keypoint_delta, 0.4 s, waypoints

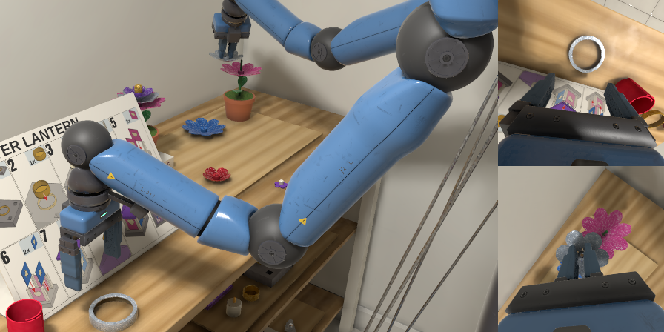R -31 496 1672, -12 88 45, 97 0 26, 16. L -219 631 839, 0 100 0, -42 0 -91, 94. Base. Camera 720, 3 45 89, 100 -7 0

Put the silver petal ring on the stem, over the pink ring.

R522499526505501501494501498 L500500500 B500500500
